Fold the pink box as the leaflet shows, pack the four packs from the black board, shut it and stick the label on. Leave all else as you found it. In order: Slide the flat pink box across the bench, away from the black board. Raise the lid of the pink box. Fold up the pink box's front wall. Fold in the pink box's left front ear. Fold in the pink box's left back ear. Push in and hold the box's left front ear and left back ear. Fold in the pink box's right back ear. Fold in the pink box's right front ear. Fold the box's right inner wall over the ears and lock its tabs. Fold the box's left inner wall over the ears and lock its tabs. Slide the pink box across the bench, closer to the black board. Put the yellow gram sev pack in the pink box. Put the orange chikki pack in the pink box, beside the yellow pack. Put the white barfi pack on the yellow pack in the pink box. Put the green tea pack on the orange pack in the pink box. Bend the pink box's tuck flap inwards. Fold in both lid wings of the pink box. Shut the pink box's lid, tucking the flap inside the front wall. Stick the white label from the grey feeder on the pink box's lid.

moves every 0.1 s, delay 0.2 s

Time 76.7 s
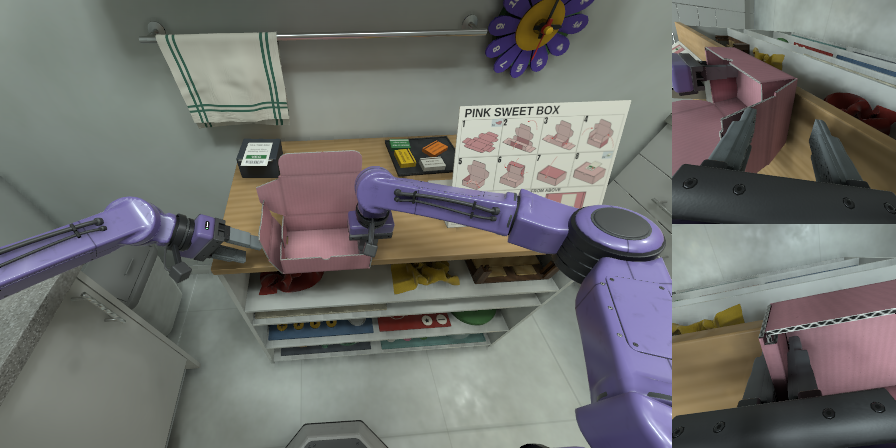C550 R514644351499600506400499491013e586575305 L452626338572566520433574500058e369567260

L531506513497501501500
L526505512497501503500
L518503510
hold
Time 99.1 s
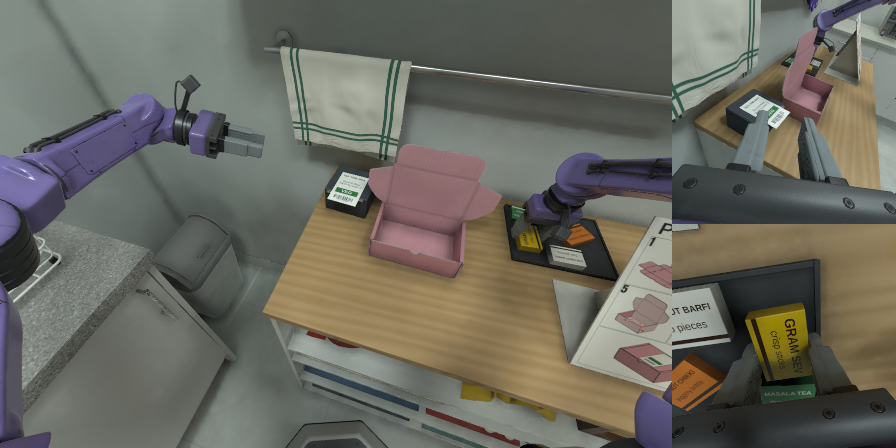C550 R618641361503599512402500521049e602541286 L457586377595531506507498400033e399559291

hold
R500485499
R499470497
R497457490500501500500e502474478
R492453480
R482459469500502500500
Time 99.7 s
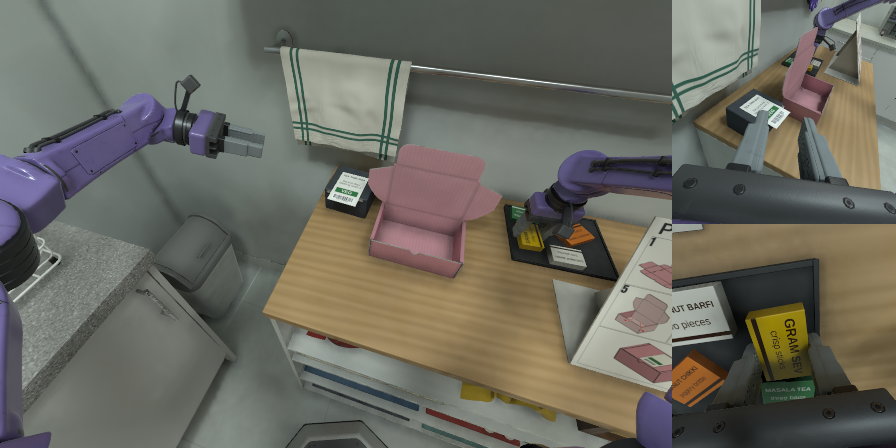C550 R618638361503599512402500521049e602539285 L457586377595531506507498400033e399559291

R471467464500502500500
R456476465501503500500
R443483471
R431488477500503500500
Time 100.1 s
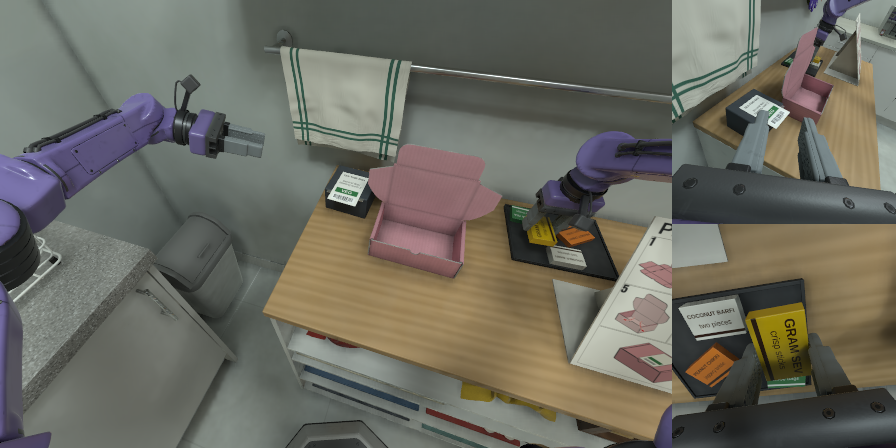C550 R615626355503599512402500522049e602528275 L457586377595531506507498400033e399559291

R424492482498504500500e462473498
R419496490498505501500
R417500499498506501500
R416503512500505501500
